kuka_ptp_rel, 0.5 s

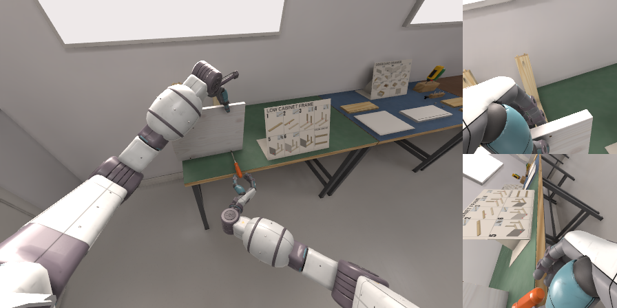R joints 31 21 -67 89 -53 -78 -158, 657 -30 810, 96 29 -2, 27 -91 -30, 44, tips 21 26 153, 34 90 154, 9 90 154. L joints 64 21 -41 88 28 -82 62, 860 53 1107, 11 -33 -94, -95 -30 -1, 12, tips 22 -45 151, 33 -77 154, 8 -78 154. Torso joints 554. Base. Head 2 46. Camera 127 3 1536, 70 3 -72, 4 -100 0

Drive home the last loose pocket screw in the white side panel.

R: PTP_REL {A1 2.45, A2 -1.18, A3 -4.05, A4 -6.56, A5 -8.94, A6 -3.84, A7 -6.91}
L: GRIP(0.0)
